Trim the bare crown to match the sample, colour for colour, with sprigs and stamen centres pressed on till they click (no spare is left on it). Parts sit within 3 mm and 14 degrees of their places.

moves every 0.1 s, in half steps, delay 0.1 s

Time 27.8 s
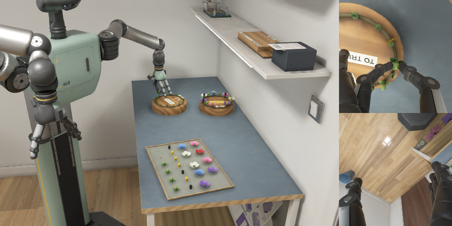C527 R411643471500600500561500580126t500425645i523574647m500574647r477574647e338552481 L484719755501600500433500575009t500515645i523412640m500488647r477408638e428610723

L498500499500490500500
L498504499500496500500
L498506499
L498508499
hold
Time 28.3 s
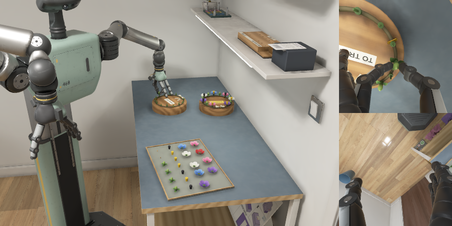C527 R411643471500600500561500580126t500425645i523574647m500574647r477574647e338552481 L484720755500600500428500570009t500515645i523412640m500488647r477408638e428611723

hold
hold
L496500499t500494497i500502501m500511495r500498499
L496506499t500493497i500505503m500512494r500501500
L496508499i500507504m500513494r500502501
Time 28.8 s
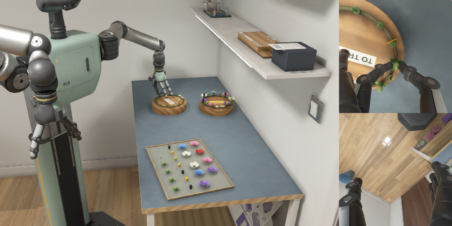C527 R411643471500600500561500580126t500425645i523574647m500574647r477574647e338552481 L485721755500600500428500570008t500515645i523413640m500488647r477408638e428612723

L496510499i500507503r500503502e501512502
L496510499t500492497i500505502m500514494r500507504e500514500
L496514499t500490497i500503502m500517493r500506504
L496514499t500489496i500502501m500518492
Lt500488496m500520491r500503502
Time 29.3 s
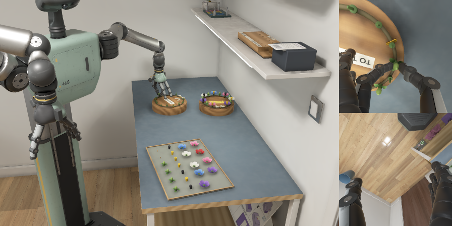C527 R411643471500600500561500580126t500425645i523574647m500574647r477574647e338551481 L484723755501600500428500570007t500514644i523420644m500490646r477415642e429614723

Lt500486494m500523489r500501500
Lt500485493m500524488r500500499
Lt500486494m500522490r500499499
L497506497t500494498m500510496r500499500
L497496497t500501500m500500501r500500501
L497494497m500499500
L497494497t500501500
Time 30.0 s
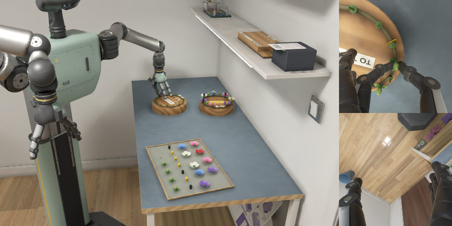C527 R411643471500600500561500580126t500425645i523574647m500574647r477574647e338552481 L484722755500600500428500570008t500515644i523422645m500489646r477415642e428613723

L496480499t500501500m500500499
L497462497t500502500m500499500
L499456487500502500500t500504500m500496500
L500462471500504500500t500503500i500490495m500494500r500496497
L503476443500506500500i500486492r500489492
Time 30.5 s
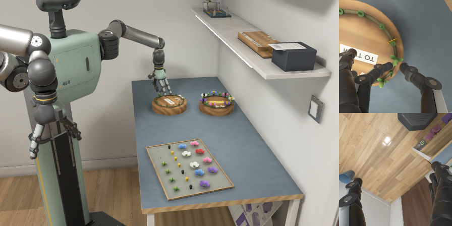C527 R411643471500600500561500580126t500425645i523574647m500574647r477574647e338552481 L484716754500600500429500570013t500517645i523422645m500487646r477416643e426610723

L504492414500508500500t500501500i500486492m500497500
L505502398500508500500t500501500i500487491r500490493e475504500
L505504396500508500500i500490493r500490492e484510500
L508506394498508499500i500492494e494512500
L505506396498508499500i500494496r500494495e502514499
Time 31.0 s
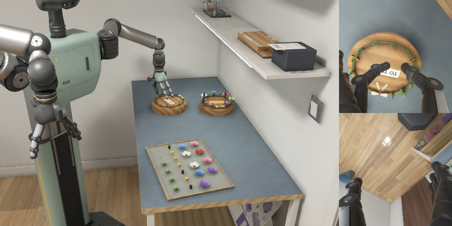C527 R411643471500600500561500580126t500425645i523574647m500574647r477574647e338551481 L486714731500600501434500575020t500520645i523403634m500482646r477403634e420609722

L505506396498508499500
L505506396498508499500
L505506396500508500500
L505506398500508500500i500498498e544514499
L507506396498510501500e549516501
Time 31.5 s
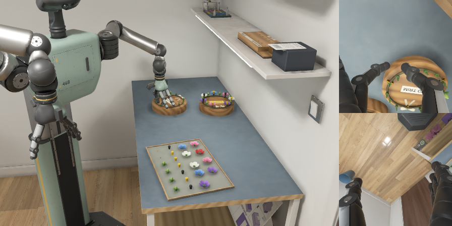C527 R411643471500600500561500580126t500425645i523574647m500574647r477574647e338551481 L487716702501600501440500580020t500520645i523399631m500482646r477397629e424611723

L505506396498510501500e561516498
L505506398500508500500e572514492
L505506396500508500500e584512489
L505506396498508499500e592510481
L505506396498508499500e600508473
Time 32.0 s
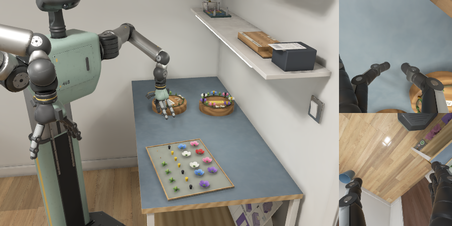C527 R411643471500600500561500580126t500425645i523574647m500574647r477574647e338551481 L489718673500600500447500585020t500520645i523399631m500482646r477397629e443615721

L505506396500508500500e613504464
L505506398500508500500
L507506396498508499500
L505506396498508499500
L505506396500508500500
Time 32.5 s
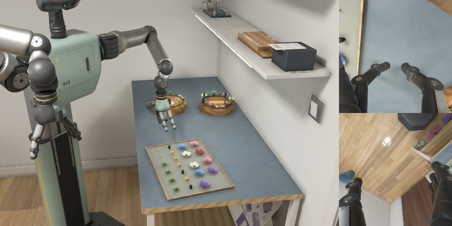C527 R411643471500600500561500580126t500425645i523574647m500574647r477574647e338551481 L490720644500600500453500588020t500520645i523399631m500482646r477397629e474616708

L505506396500510500500
L505504396498510499500
L505506396498508499500e580498387
L505506398500508500500e572494378
L507504398500508500500
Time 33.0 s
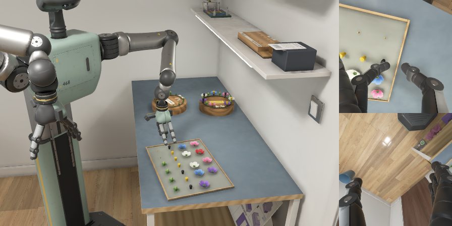C527 R411643471500600500561500580126t500425645i523574647m500574647r477574647e337552481 L491722615500600500461500592020t500520645i523399631m500482646r477397629e501615679

L507504398498508499500
L507506398498508499500
L505508404498508499500
L505508412500508500500
L503512435500508500500e508506425
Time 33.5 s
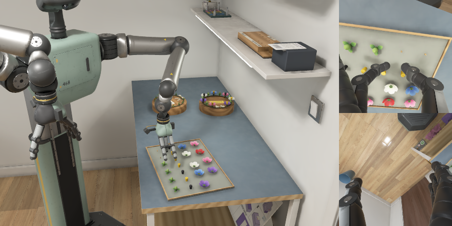C527 R411643471500600500561500580126t500425645i523574647m500574647r477574647e337552481 L493724586500600500468500595020t500520645i523399631m500482646r477397629e512617648

L503518459498506499500e502508453
L501516482
L499506498
hold
hold
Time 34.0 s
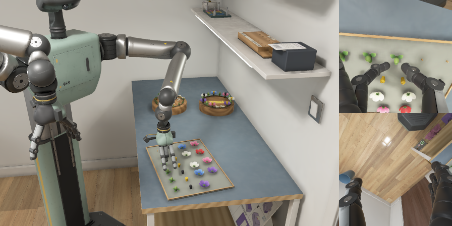C527 R411643471500600500561500580126t500425645i523574647m500574647r477574647e337552481 L493728576500600500472500596020t500520645i523399631m500482646r477397629e513619636

hold
hold
hold
hold
hold
L499520504
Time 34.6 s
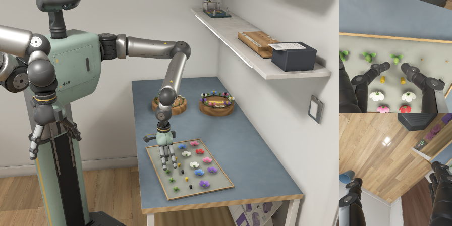C527 R411643471500600500561500580126t500425645i523574647m500574647r477574647e337552481 L493728576500600500472500596020t500520645i523399631m500482646r477397629e513619637

L499536504
L499532502
L500514500
L498504501
hold
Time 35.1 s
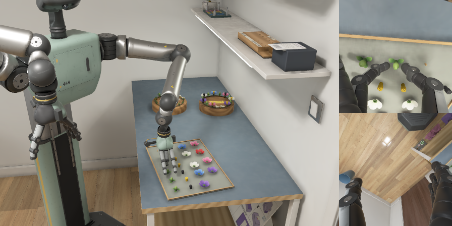C527 R411643471500600500561500580126t500425645i523574647m500574647r477574647e337552481 L494734576500600500472500596020t500520645i523399631m500482646r477397629e512622636

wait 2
Lt500499500i500498498m500501500
Lt500496500m500504500
hold
Lt500496500i500498498m500504500
Lt500496500m500504500
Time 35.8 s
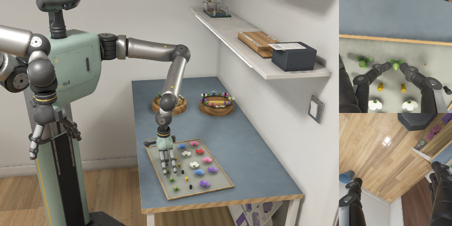C527 R411643471500600500561500580126t500425645i523574647m500574647r477574647e337552481 L494734576500600500472500596014t500517645i523400631m500485646r477397629e512622636

Lt500496500m500504500
Lt500496500m500504500
Lt500498499i500498498m500504498r500501501
Lt500496498i500501500m500509496r500503503
Lt500494497i500504503m500511495r500507506
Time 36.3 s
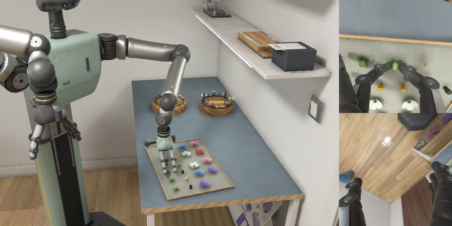C527 R411643471500600500561500580126t500425645i523574647m500574647r477574647e337552481 L494734576500600499472500596009t500514645i523400632m500488647r477398629e512622636

L499498502i500506505r500508506
L499488502t500496498i500504503m500506498r500507506
L499476504t500497499i500501500m500504499r500506504
L496466515500498500500i500499499r500505503
L495464536500496500500i500500499r500503502
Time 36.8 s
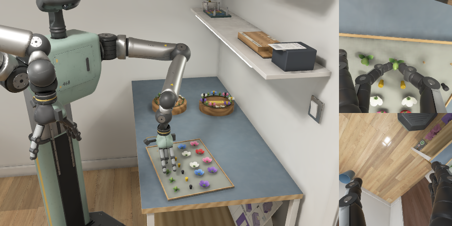C527 R411643471500600500561500580126t500425645i523574647m500574647r477574647e337552481 L494731577500600499472501596008t500514644i523409638m500488646r477408638e513621637

L491472566500496500500i500503502m500505498r500503502e496480563
L489480594500496500500e487484588
L487488604500496500500e479490600
L486490606500496500500e470494606
L487492604500496500500e460494609
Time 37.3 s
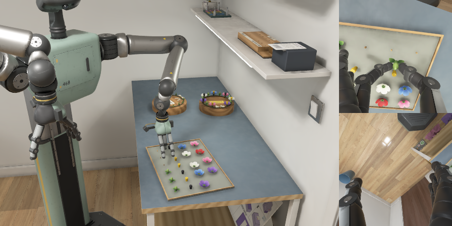C527 R411643471500600500561500580126t500425645i523574647m500574647r477574647e337552481 L491725598500600499468501595008t500514644i523411639m500488646r477411640e510616657

L487492604502494501500
L487492602
L485492604500496500500
L485490604500496500500
L485490604502496501500
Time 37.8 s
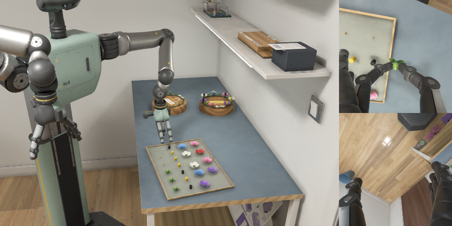C527 R411643471500600500561500580126t500425645i523574647m500574647r477574647e337552481 L489723627500600499464501593008t500514644i523411640m500488646r477412640e494616690

L487490604502494501500
L487492604500494500500
L487492604500496500500
L487490602502496501500
L487490602502496499500
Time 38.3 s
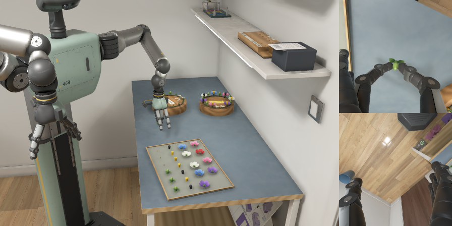C527 R411643471500600500561500580126t500425645i523574647m500574647r477574647e338552481 L486721656500600499460501592008t500514644i523411640m500488646r477412640e462615715

L485492602501496498500
L487492602500494500500
L484490605502494501500
L487490604e420484505
L487490604501496498500
